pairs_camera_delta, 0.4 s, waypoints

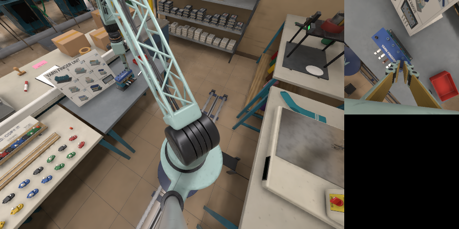R -406 -421 1056, 0 51 86, -24 -83 50, 13. Base. Camera 1653, 0 -51 -86

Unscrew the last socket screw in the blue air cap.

position x=+0 y=-8 z=-16 rotation rx=+0.0 ry=+0.2 rz=+0.5 grip=+5 | base forward=+0 left=+0 turn_left=+0.0
